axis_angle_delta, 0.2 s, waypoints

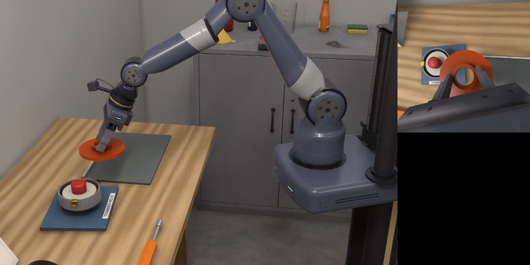R 667 -96 148, 48 -3 -88, -6 -100 0, 55. Base. Camera 731 1311 864, -21 -87 -45, -97 24 -2

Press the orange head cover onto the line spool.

position: 5.8 7.2 -0.9; rotation: 0.23 -0.08 -0.97 1.6; gripper: 4.6
base: 0.0 -0.1 0.0
